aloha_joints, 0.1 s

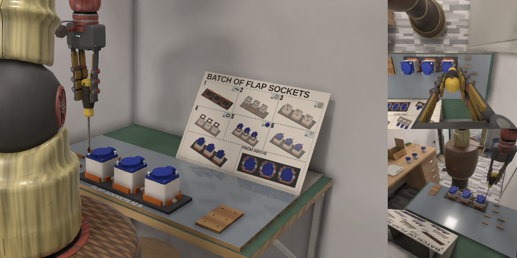R joints -39 17 25 84 0 54 36, 508 382 256, 0 0 -100, -5 100 0, 31. Torso joints 280. Camera -309 -507 559, 79 53 -31, 57 -82 5
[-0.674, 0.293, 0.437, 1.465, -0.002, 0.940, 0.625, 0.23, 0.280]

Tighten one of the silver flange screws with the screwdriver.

[-0.677, 0.293, 0.438, 1.465, -0.002, 0.940, 0.130, 0.16, 0.280]
